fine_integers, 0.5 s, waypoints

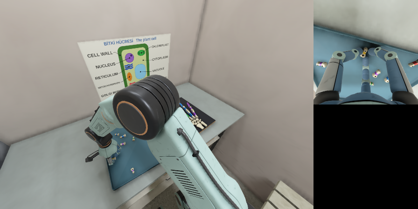R 427 222 19, 0 0 -100, 96 -29 0, 17, tips 0 -17 146, 14 8 146, -14 8 146. Base. Camera 52 165 646, 65 -41 -64, -53 -85 0
42699,22179,1885,25224,18719,93,1657,0,-1689,14597,1362,790,14592,-1387,842,14612,0,0,0

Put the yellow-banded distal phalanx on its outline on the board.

42703,22190,1833,25232,18724,94,879,0,-1358,14447,1040,560,14454,-930,532,14418,4,3,0
